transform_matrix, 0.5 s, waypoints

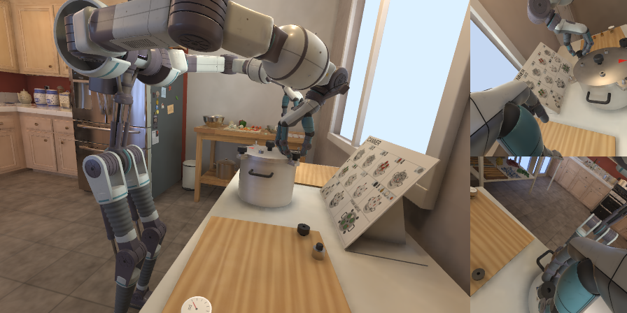R 707 -145 1070, 16 3 -99, -96 -23 -16, 27, tips 21 34 153, 34 82 154, 9 80 155. L 690 253 1150, -1 0 -100, -62 78 0, 37, tips 21 -19 154, 21 -97 155, 9 -55 93. Base. Camera 646 -895 1213, -18 96 -24, 98 20 8
right matrix: 0.231 -0.960 0.160 0.707 -0.973 -0.229 0.031 -0.145 0.007 -0.163 -0.987 1.070; gripper: 0.027; thumb: 0.021 0.034 0.153; index: 0.034 0.082 0.154; middle: 0.009 0.080 0.155
left matrix: -0.783 -0.622 -0.007 0.690 -0.622 0.783 -0.003 0.253 0.008 0.002 -1.000 1.150; gripper: 0.037; thumb: 0.021 -0.019 0.154; index: 0.021 -0.097 0.155; middle: 0.009 -0.055 0.093
base: 0.000 0.000 0.000

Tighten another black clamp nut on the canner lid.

right matrix: -0.469 -0.872 0.139 0.707 -0.883 0.461 -0.087 -0.146 0.012 -0.164 -0.986 1.070; gripper: 0.009; thumb: 0.024 0.051 0.148; index: 0.033 0.074 0.152; middle: 0.008 0.072 0.152
left matrix: -0.783 -0.623 -0.007 0.691 -0.623 0.783 -0.004 0.253 0.008 0.001 -1.000 1.150; gripper: 0.036; index: 0.021 -0.096 0.155; middle: 0.009 -0.054 0.093
